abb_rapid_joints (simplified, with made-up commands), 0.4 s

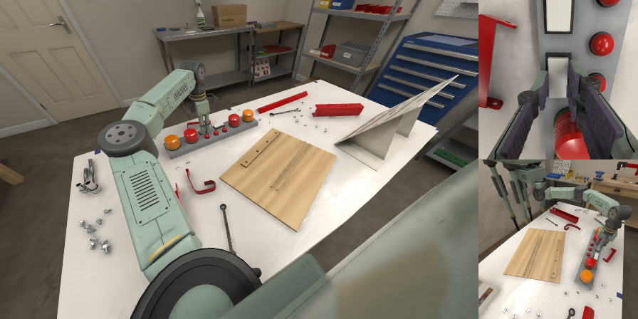R joints -14 99 88 61 83 96 39, 846 -191 49, 0 0 -100, -100 -6 0, 21. Torso joints 578. Base. Head -29 48. Camera 224 -38 506, 59 -32 -74, -48 -88 0
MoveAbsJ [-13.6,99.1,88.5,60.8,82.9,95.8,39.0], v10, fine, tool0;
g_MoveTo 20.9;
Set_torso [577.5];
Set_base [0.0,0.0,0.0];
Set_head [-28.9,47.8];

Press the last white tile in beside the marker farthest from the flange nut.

MoveAbsJ [-13.7,99.4,88.3,61.0,82.7,96.1,38.9], v10, fine, tool0;
g_MoveTo 31.1;
Set_head [-28.8,47.7];
